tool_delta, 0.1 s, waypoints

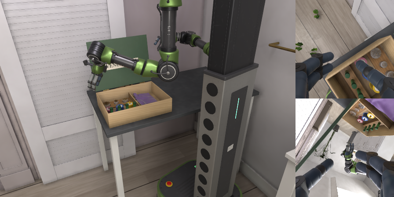R 60 379 1470, -78 31 -54, 61 55 -57, 40, tips 0 -29 146, 12 27 147, -12 28 147. L -307 485 1098, -33 94 8, 25 1 97, 40, tips 0 29 146, 12 -28 147, -12 -28 147. Base. Camera 715, -2 46 89, 100 4 0

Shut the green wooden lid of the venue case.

R498485495510492507501t500500500i500500500m500500500 L509472503503500492501t500500500i500500500m500500500 B500500500
